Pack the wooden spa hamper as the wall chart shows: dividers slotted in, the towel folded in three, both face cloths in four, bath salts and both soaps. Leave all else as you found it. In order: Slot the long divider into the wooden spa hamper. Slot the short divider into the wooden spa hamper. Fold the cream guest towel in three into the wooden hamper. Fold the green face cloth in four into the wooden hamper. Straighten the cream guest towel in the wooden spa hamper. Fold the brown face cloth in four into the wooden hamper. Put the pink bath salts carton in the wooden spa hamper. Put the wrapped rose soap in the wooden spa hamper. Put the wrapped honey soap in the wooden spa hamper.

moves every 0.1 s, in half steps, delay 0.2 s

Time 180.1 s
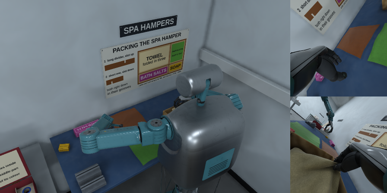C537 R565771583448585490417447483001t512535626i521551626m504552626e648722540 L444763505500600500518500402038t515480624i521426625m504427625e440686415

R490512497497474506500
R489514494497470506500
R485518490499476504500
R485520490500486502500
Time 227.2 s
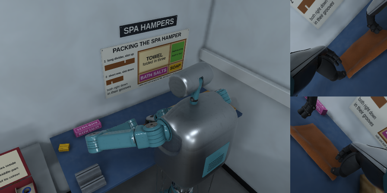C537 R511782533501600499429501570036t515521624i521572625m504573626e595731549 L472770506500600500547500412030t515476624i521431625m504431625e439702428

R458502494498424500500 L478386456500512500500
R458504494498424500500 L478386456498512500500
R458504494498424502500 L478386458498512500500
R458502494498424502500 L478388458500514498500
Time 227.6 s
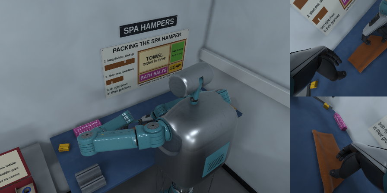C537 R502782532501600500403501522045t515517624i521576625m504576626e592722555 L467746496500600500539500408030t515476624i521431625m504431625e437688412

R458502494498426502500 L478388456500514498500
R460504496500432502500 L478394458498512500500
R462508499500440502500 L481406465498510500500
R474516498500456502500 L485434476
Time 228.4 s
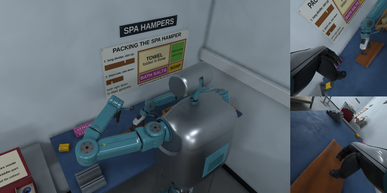C537 R490787531500600499414500449045t515517624i521576625m504576626e575714553 L460713484500600500527500404030t515476624i521431625m504431625e442677393

hold
hold
hold
R502504500500502500500
R504512499500506500500
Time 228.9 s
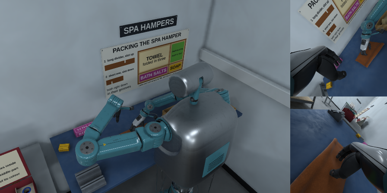C537 R489788531500600500414500449045t515517624i521576625m504576626e575715553 L460712484500600500527500404030t515476624i521431625m504431625e442677393

R505518497500506500500
R502516498500504500500
R500510498t500506500i500496500m500494500
R500508498
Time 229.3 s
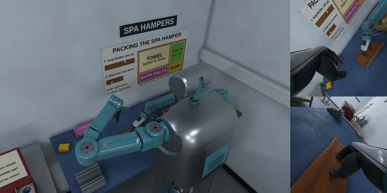C537 R490791530500600500412500452045t515517624i521576625m504576626e576716552 L460712484500600500527500404030t515476624i521431625m504431625e442677393

Rt500506500i500496500
Rt500504500i500496500m500497500
Rt500506499m500498499
Rt501512498i500494499m500496499
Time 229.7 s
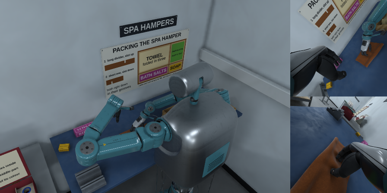C537 R490791530500600500412499452035t515522624i521572625m504571625e576716552 L460712484500600500527500404030t515476624i521431625m504431625e442677393

Rt501516496i500491498m500494498
Ri500492498m500494499
R504506501t500509498i500493499m500495500 L500500500
Rm500496500
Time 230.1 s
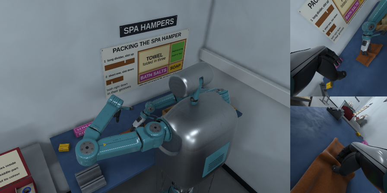C537 R490791530500600500412500452015t516535622i521564624m504565624e576716552 L460712484500600500527500404030t515476624i521431625m504431625e442677393

R502506500t500505499i500496499
Rt500506499i500495499m500496499
R502508500i500495499
Rt500506498i500495499m500496499
R502506500t501507498i499494499
Rm500496500
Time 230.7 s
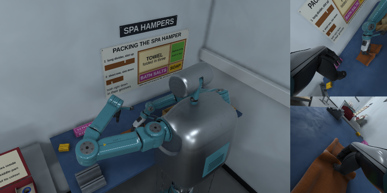C537 R490791530500600500412499452008t516538622i521561624m504561624e576716552 L460712484500600500527500404030t515476624i521431625m504431625e442677393

hold
Rt501508498i500494498m500496499
Ri500493498m500496499
Rt501509498
Rt501509497m500496499
hold
R500498500t501510497i500493498m500495499
R502494500
R504484501i500493498
R504464503t501510497i500492498
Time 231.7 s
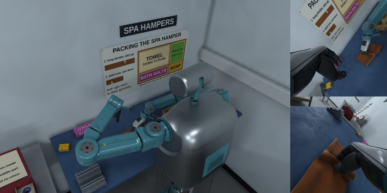C537 R490790530500600500412500452007t516538623i521559624m504559625e576716552 L460712484500600500527500404030t515476624i521431625m504431625e442677393

R504438503500504500500t501511497m501495498
R505416505500508500500
R512400512500512500500i499492497m500494498e523438538
R520392519500516498500t501512496i499491497
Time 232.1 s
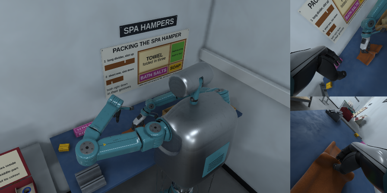C537 R491781531500600500411500454006t516538623i522559625m504559625e579709557 L460712484500600500527500404030t515476624i521431625m504431625e442677393

R533400535500516498500
R547418555500516498500
R562442575498516498500
R574462593498514500500i499491497m501494498
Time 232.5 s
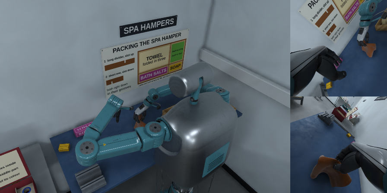C537 R496760536500600501407501464006t515538623i521559625m504558625e588697565 L460712484500600500527500404030t515476624i521431625m504431625e442677393

R580474606500512500500e594476517
R583478611500512498500e589478511
R584478609500514498500t502513496e582484504
R584478609500514500500i500491497m500493497e581488497
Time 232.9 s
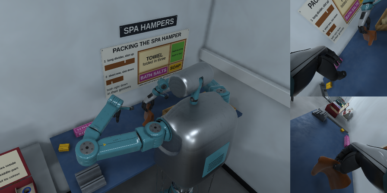C537 R512751557500600500403500474006t515538623i521558625m504558626e608692569 L460712484500600500527500404030t515476624i521431625m504431625e442677393

R583478611500512500500e570488494
R584480609500512498500e558490492
R587482601500516498500t502514495e556492490
R595486586500520500500e565490485
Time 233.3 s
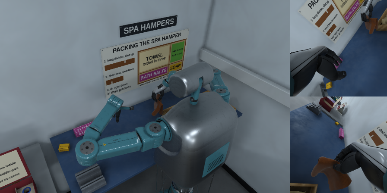C537 R531747580500600500401500483006t514538624i521558625m504558626e623689567 L460712484500600500527500404030t515476624i521431625m504431625e442677393

R608488564500526500500e580486477
R622492537500532498500
R631498518500538498500i499491497
R636500509500540500500
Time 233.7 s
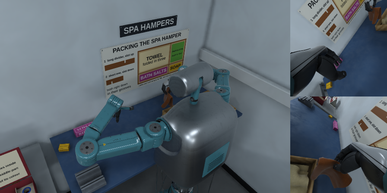C537 R552744596500600500400500500006t513538624i521558625m504558626e640687562 L460713484500600500527500404030t515476624i521431625m504431625e442677393

R639500505500542500500
R639500503500542498500i499491497
R639500503500542498500
R639500501500542500500
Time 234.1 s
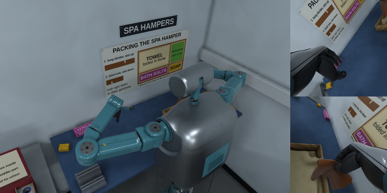C537 R582743598501600500405501530005t512538624i521558625m504558626e662683546 L460712484500600500527500404030t515476624i521431625m504431625e442677393

R639502503500542500500
R639502503500542500500m500492497e547484422
R637502505500540498500
R632500507500540498500
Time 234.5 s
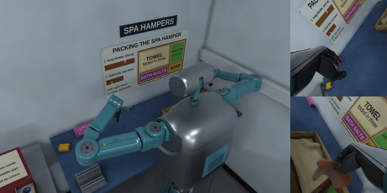C537 R612744598500600500418500558005t511537623i521557625m504558626e675678528 L460712484500600500527500404030t515476624i521431625m504431625e442677393

R622504511500534498500i500491497
R605506517500528500500
R583506524500520500500
R563508527500512500500
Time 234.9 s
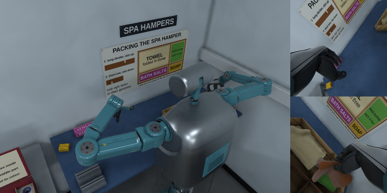C537 R639744599501600500436500577005t510537623i521556625m504558626e680676517 L460712484500600500527500404030t515476624i521431625m504431625e442677393

R541508524500508498500
R524506517
R513502510
R505500505
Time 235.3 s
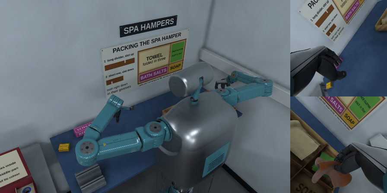C537 R651746604501600500444500583005t510537623i522556625m504558626e679677519 L460712484500600500527500404030t515476624i521431625m504431625e442677393

hold
hold
hold
hold
